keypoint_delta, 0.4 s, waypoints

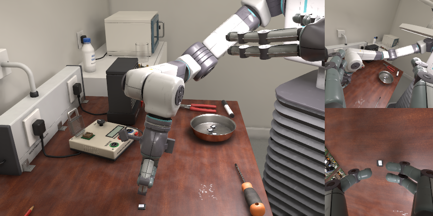R -47 465 553, -22 93 -28, 5 30 95, 24, tips 0 -21 129, 12 20 130, -12 20 130. L 180 95 514, -47 7 88, 86 -20 48, 126, tips 0 75 145, 12 -74 147, -12 -74 147. Camera 508, 0 42 91, 100 1 0

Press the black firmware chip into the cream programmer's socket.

R474511466541525555543504550t500500500i500500500m500500500 L501500500
